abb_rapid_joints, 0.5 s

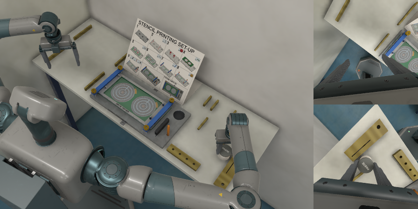R joints 92 80 -98 106 -92 84 -3, 494 -541 51, 0 0 -100, -49 87 0, 58. L joints 107 62 -91 122 -76 98 -83, 483 322 209, 0 0 -100, 57 -82 0, 128. Torso joints 683. Base. Camera -203 -545 1339, 50 26 -83, 46 -89 0
T_ROB_R: MoveAbsJ [92.4,80.4,-98.5,106.3,-91.7,83.7,-3.3], vmax, fine, tool0;
T_ROB_R: g_MoveTo 57.6;
T_ROB_L: MoveAbsJ [106.9,61.6,-90.6,122.1,-75.6,97.6,-83.4], vmax, fine, tool0;
T_ROB_L: g_MoveTo 127.9;
Set_torso [683.0];
Set_base [0.0,0.0,0.0];

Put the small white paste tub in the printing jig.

T_ROB_R: MoveAbsJ [100.0,76.7,-97.3,108.4,-87.4,91.3,2.3], vmax, fine, tool0;
T_ROB_R: g_MoveTo 50.1;
T_ROB_L: MoveAbsJ [106.9,61.6,-90.6,122.1,-75.6,97.6,-83.5], vmax, fine, tool0;
